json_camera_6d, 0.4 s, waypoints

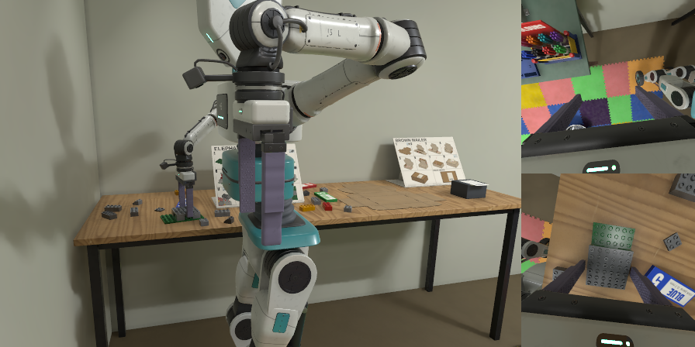R -307 150 1484, -1 98 20, -44 -18 88, 108. L -4 64 518, -1 98 20, -25 -19 95, 128. Base. Camera 1257, 1 -98 -20
{"right": {"position": [-0.307, 0.150, 1.484], "rotation": [-0.900, 0.082, -0.429, -0.437, -0.181, 0.881], "gripper": 0.108}, "left": {"position": [-0.004, 0.064, 0.518], "rotation": [-0.967, 0.044, -0.249, -0.253, -0.194, 0.948], "gripper": 0.128}, "base": [0.000, 0.000, 0.000]}

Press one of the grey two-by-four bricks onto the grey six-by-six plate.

{"right": {"position": [-0.333, 0.113, 1.482], "rotation": [-0.811, 0.110, -0.574, -0.585, -0.165, 0.794], "gripper": 0.068}, "left": {"position": [-0.003, 0.064, 0.517], "rotation": [-0.967, 0.044, -0.249, -0.253, -0.194, 0.948], "gripper": 0.128}, "base": [0.000, 0.000, 0.000]}
